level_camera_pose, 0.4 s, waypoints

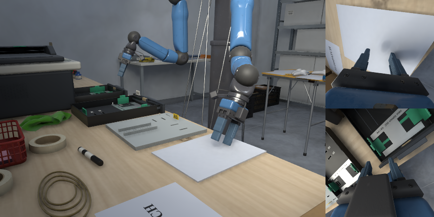R -246 202 1488, -37 92 -14, -7 12 99, 51. L 190 316 767, -38 88 -28, 71 47 52, 56. Base. Camera 349, 0 27 96, 100 1 0
R438550622463592486493512599051 L548579442462588472571547552056 B500500500

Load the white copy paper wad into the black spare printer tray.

R438550622463592486492512599051 L576578462443571459558570542056
